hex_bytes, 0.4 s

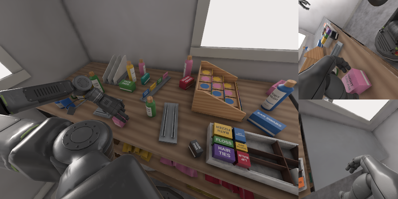R 571 214 -67, 0 100 1, 95 0 32, 56, tips 15 11 124, 24 82 125, 6 82 125, -10 40 66, -21 39 59. L -197 443 342, 13 97 23, -86 0 51, 63, tips 15 -8 124, 24 -86 125, 6 -86 125, -10 -40 66, -21 -39 59. Base. Head 52 40. Camera 497, -7 70 71, 100 10 0

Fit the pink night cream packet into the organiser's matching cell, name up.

8008008008008008006AD8008008008008008008008008008008008008008008008138177F67F78248029AA8007578008018A58018008B3801800800800800800800800800800800800
